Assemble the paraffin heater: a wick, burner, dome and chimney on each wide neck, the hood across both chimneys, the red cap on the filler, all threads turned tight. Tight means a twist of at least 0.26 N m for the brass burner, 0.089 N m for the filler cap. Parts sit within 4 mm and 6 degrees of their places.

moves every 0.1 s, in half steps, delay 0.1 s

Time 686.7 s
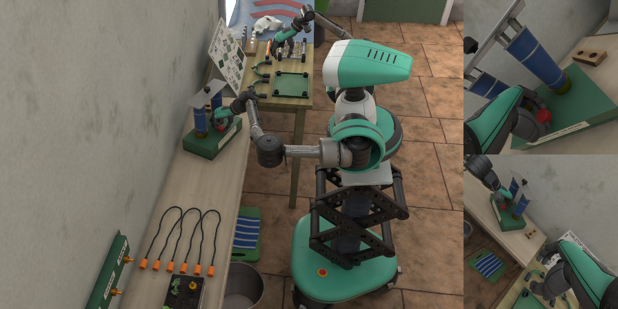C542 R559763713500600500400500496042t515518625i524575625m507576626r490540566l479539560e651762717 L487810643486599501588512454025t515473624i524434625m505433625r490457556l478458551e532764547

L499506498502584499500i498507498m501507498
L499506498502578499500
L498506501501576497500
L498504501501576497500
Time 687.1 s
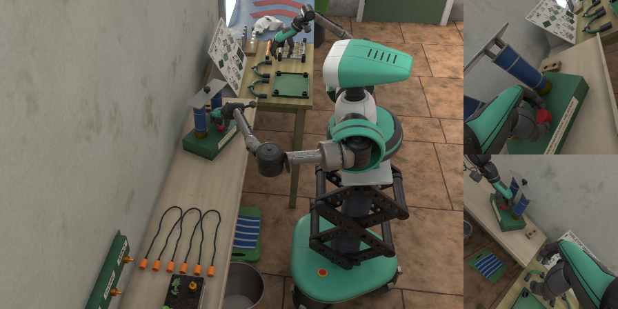C542 R559763713500600500400500496042t515518625i524575625m507576626r490540566l479539560e651762717 L487810642489599508542512410025t515473624i523434625m506433625r490457556l478458551e532765538

L498504501502578499500
L496506502500582500500e505512575
L496504502500572500500
L499504503502542499500
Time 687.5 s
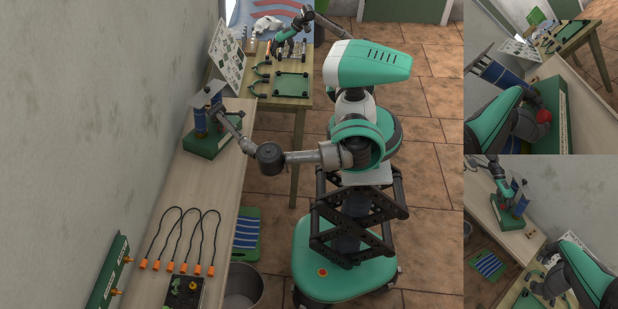C542 R559763713500600501400500496042t515518625i524575625m507576626r490540566l479539560e651762717 L487810642496599513486512402025t516474624i523434625m506433625r490457556l478458551e533770547

hold
hold
hold
L501502502499500498500t499490498i499504499m500503499
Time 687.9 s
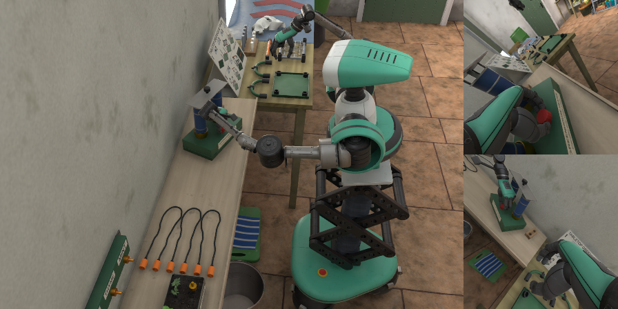C542 R559763713500600500400500496042t515518625i524575625m507576626r490540566l479539560e651762717 L487810642498599514469513406025t517474624i523434625m506434625r490457556l478458551e534769554

L501500502t500498500i500501500m500501500
L502498504500498500500t500501500i500499500m500499500
L501498502500492500500t500501500i500498500m500499500
L501498502500464500500t500501500i500497500m500497500e493496450
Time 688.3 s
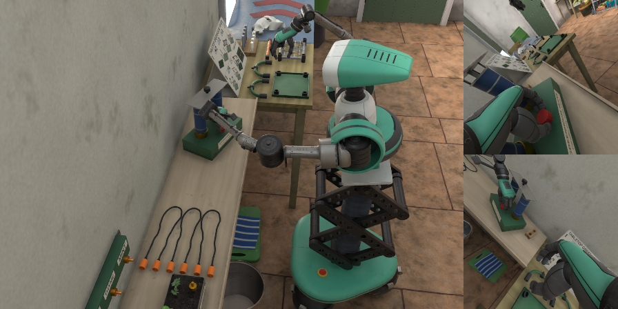C542 R559763714500600500400500496042t515518625i524575625m507576626r490540566l479539560e651762717 L487810642499599514469513406028t517476625i523433625m506433625r490457556l478458551e534769554

L503500501500432500500t500501500i500497500m500497500
L505500498500420500500t500504499i500495500m500494500r500501502l500501501
L506500499502422499500t500504499m500495500r500504504l501503503
L503500501502426499500i500496500r500501505l500501504
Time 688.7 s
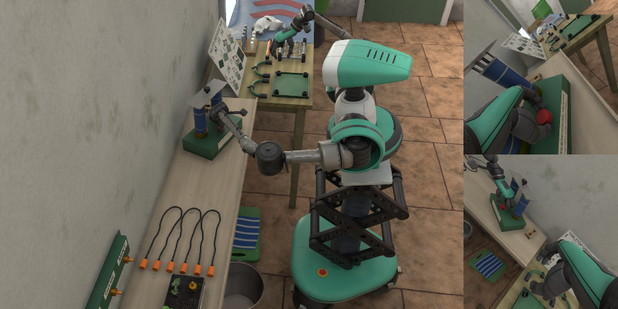C542 R559763713500600500400500496042t515518625i524575625m507576626r490540566l479539560e651762717 L487810642493599511510512401034t516478625i523430625m506430625r490457556l478458551e532767541

L503500503500424500500t499501500r500501503l500501503e499486494
L502498504500420500500m500499500r500500506l500499504
L501498502500414500500l501501504
L499498503501406502500r500500505l501501504
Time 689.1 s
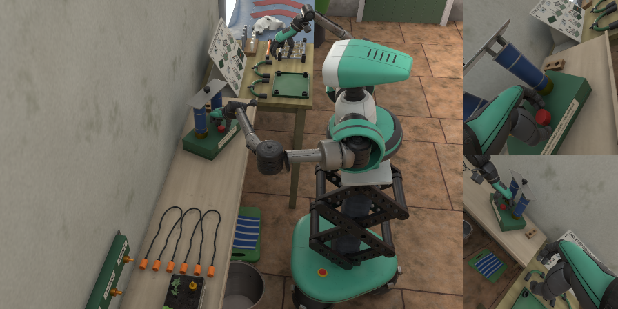C542 R559763714500600500400500496042t515518625i524575625m507576626r490540566l479539560e651762717 L487810643488599505567512427041t516481624i523426625m506426625r490460563l478460556e532762541

L499498503499400503500r500500502
L497498503498396501500e515496603
L497498503498396501500
L499496503498396501500
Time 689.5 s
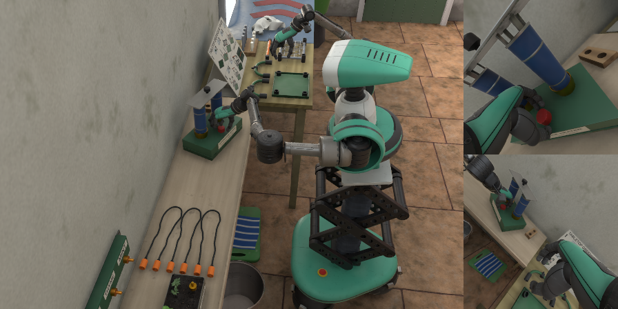C542 R559763713500600500400500496042t515518625i524575625m507576626r490540566l479539560e651762717 L487810643487599498597512481041t515481624i523426625m506425625r490460566l479461559e533762554

L502498499498416501500
L504500498498456501500
hold
L501500497
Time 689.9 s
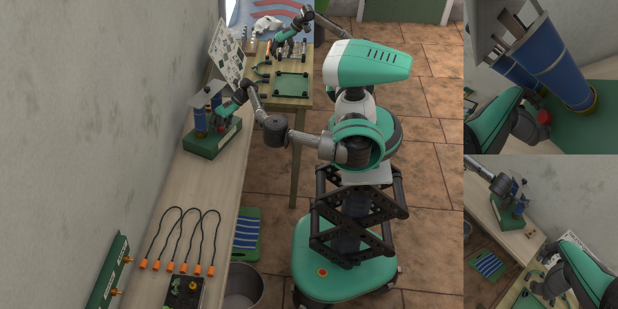C542 R559763714500600500400500496042t515518625i524575625m507576626r490540566l479539560e651762717 L487809643490599491592513537041t515481624i523426625m506425625r490460566l479461559e540763574

L502500499499498498500
hold
L501500502500500500500
Lt500495500i500503500m500504500
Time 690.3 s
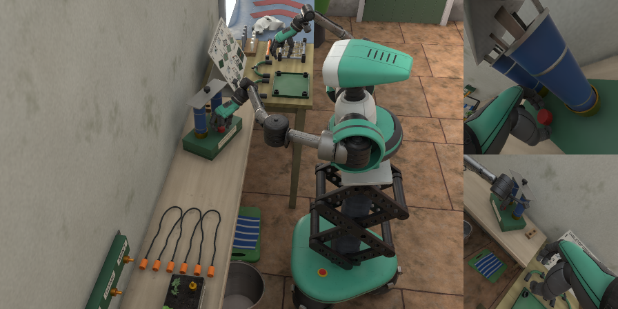C542 R559763714500600500400500496042t515518625i524575625m507576626r490540566l479539560e651762717 L487810643490599490592513538041t515481624i523426625m506425625r490460566l479461559e540763575

L499500498500502500500
Li500503500m500504500
L499502498500502500500t499497500i500503500m500504500
L500502500500502500500t499497500i500503500m500504500
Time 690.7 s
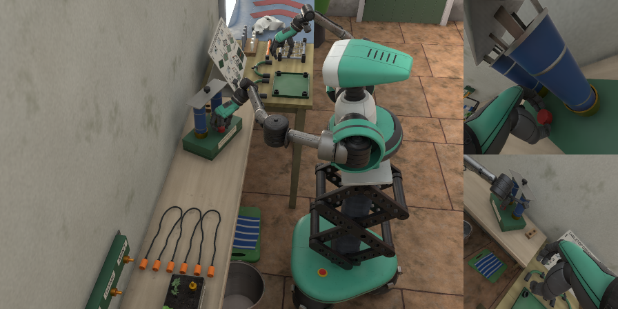C542 R559763714500600500400500496042t515518625i524575625m507576626r490540566l479539560e651762717 L487810643490599490592513537033t516477624i523429625m506429625r490460566l479461559e540763575

L500500500500502500500t500497500i500503500m500504500
L500500500500502500500t500502500i500503500m500504500
L500500500500504500500i501503500m500499500
L500502500500522500500i500503500m500499500e485492472
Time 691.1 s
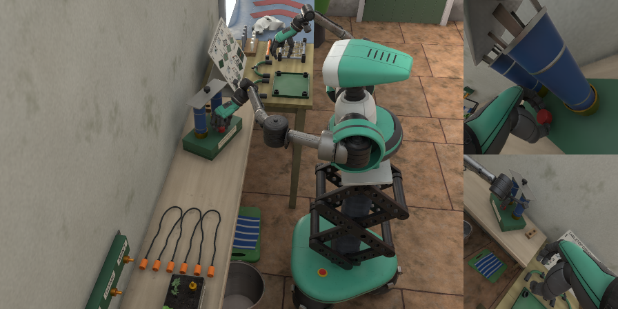C542 R559763714500600500400500496042t515518625i524575625m507576626r490540566l479539560e651762717 L487810643490599491593513535029t515477624i523432625m506433625r490460566l479461559e540763574

L502504499499560498500i500504500
L501504497499590498500t500497500i499500500m500502500
L503500497501600497500t501491499i500502500m500505499r500500498l500500499e470496384
L505502496501602497500t501485497i499504499m500507498r500500497l501500497
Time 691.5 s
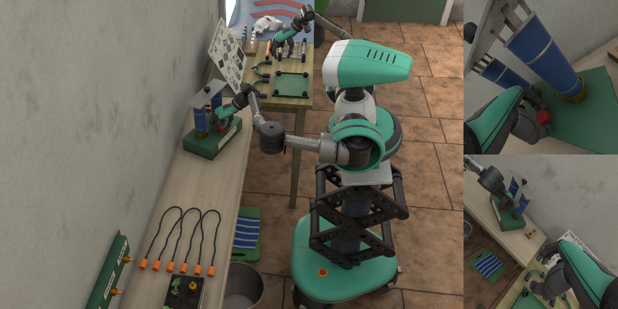C542 R559763714500600500400500496042t515518625i524575625m507576626r490540566l479539560e651763717 L487810643487599494599513497029t515477624i523434625m506432625r490460566l479461559e534762561

L503502497502604499500t501485496i499507498m500507497
L501502497502598499500t500486497i499509498m499510497r500500497l501499497e496504427
L501500497501588497500r500500497l501499497
L499500498501580497500e500506476
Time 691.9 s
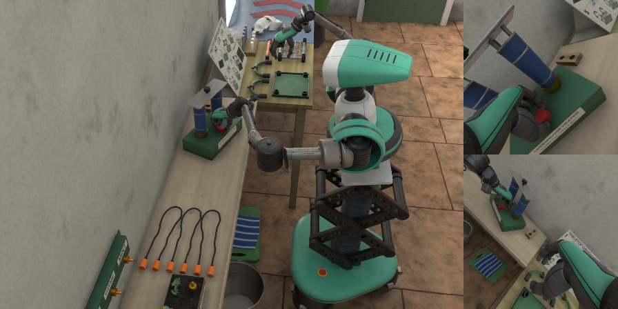C542 R559763713500600500400500496042t515518625i524575625m507576626r490540566l479539560e651762717 L487811643487599504571512430025t515473624i523434625m506433625r490460563l479461556e532762541

L497500499502574499500r500500497l500500498
L497500499502572499500
L497500499502572499500t501485496i499507498m500508497r500499497l500500498
L496500500502574499500
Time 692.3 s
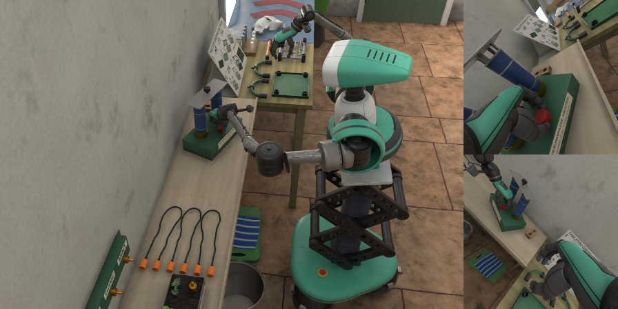C542 R559763714500600500400500496042t515518625i524575625m507576626r490540566l479539560e651762717 L487810643492599510522512403025t515474624i523435625m506434625r490460559l479460554e532766539

L496500500500576500500
L496500502500568500500r500499498l500499499
L499500503502540499500
hold
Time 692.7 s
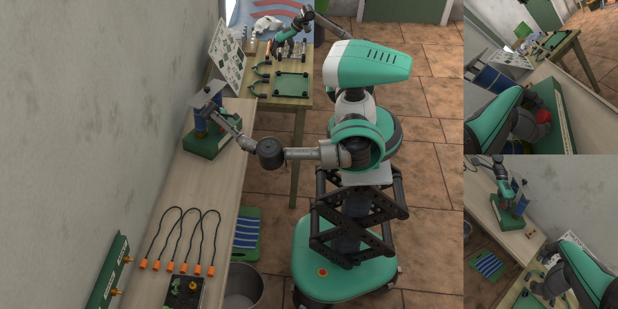C542 R559763713500600500400500496042t515518625i524575625m507576626r490540566l479539560e651762717 L487811643500599513467513407025t517475624i523435625m506435625r490459557l479460552e534769556

Lt498484496i499506498m500506498r499499499l500499499
hold
L499498503t499490498i500504499m500504499r500499500
L499496503t500498500i500501500m500501500r501500500l500501501
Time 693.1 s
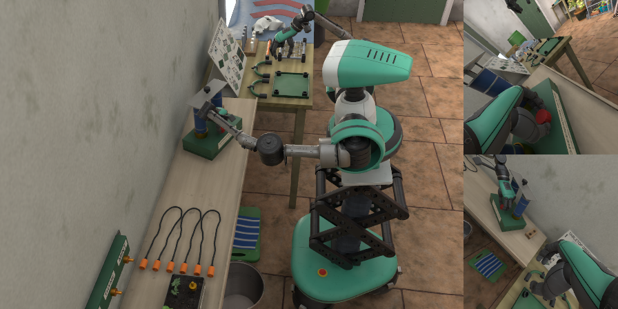C542 R559763713500600500400500496042t515518625i524575625m507576626r490540566l479539560e651762717 L487811642500599514465513407025t516475624i523435625m506435625r490458556l478459551e534769557

L499494503499498503500t501501500i500499500m500499500r501501500
Lt500501500i500498500r500501500
L500494500498488501500t500501500i500498500m500498500
L500496500498458501500t500501500i500497500m500497500e490498439
